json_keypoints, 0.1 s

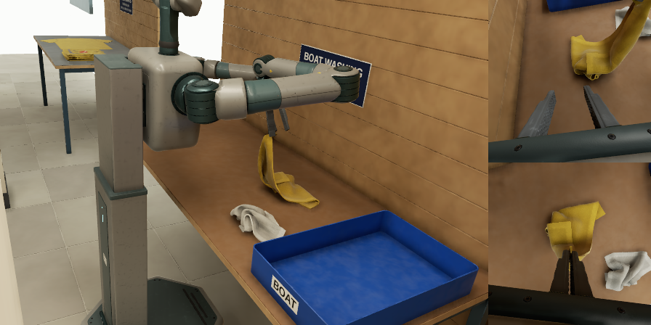R 454 -57 1059, 18 -8 -98, -41 -91 0, 4. L 622 118 1000, 0 -65 -76, -100 0 0, 55. Base. Camera -459 -1356 1611, 48 78 -40, 87 -49 8
{"right": {"points": [432.3, -47.1, 1176.8, 459.4, -45.8, 1059.3, 449.5, -67.7, 1059.3]}, "left": {"points": [622.0, 195.7, 1091.9, 584.6, 118.2, 1000.2, 659.6, 118.1, 1000.3]}, "base": [0.0, 0.0, 0.000]}

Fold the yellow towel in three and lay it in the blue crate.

{"right": {"points": [414.1, -45.0, 1144.8, 431.7, -41.6, 1025.7, 423.3, -59.7, 1025.6]}, "left": {"points": [622.8, 195.0, 1097.3, 587.0, 121.5, 1002.4, 659.0, 121.4, 1002.6]}, "base": [0.0, 0.2, 0.000]}
